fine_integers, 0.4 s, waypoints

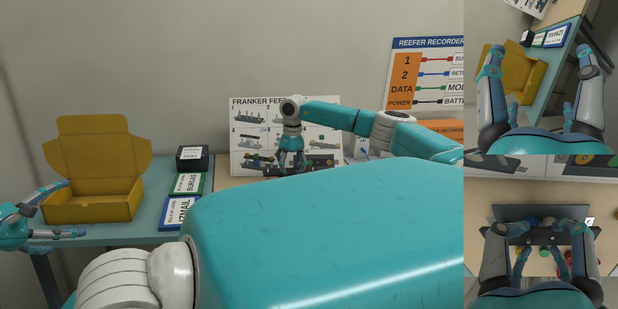R 598 -226 72, 0 0 -100, -88 -47 0, 49, tips 0 -31 123, 31 0 122, 0 31 123, -31 0 123. L 372 426 182, 69 -62 -37, -71 -68 -19, 126, tips 0 73 123, 73 0 123, 0 -73 123, -73 0 123. Base. Camera -232 238 532, 88 -27 -40, -31 -95 -3
59784,-22650,7206,26960,-16113,48,4942,0,-3138,12251,3098,0,12248,0,3144,12286,-3139,0,12280,37248,42596,18226,21279,-10751,15584,12610,0,7272,12312,7281,0,12308,0,-7281,12307,-7280,0,12308,0,0,0

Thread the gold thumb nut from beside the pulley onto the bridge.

59840,-22662,7408,26961,-16119,85,6778,0,-4035,12304,3964,0,12322,0,4048,12292,-4047,0,12290,37264,42587,18239,21282,-10754,15582,12610,0,7274,12311,7282,0,12307,0,-7282,12307,-7282,0,12307,-7,-4,3
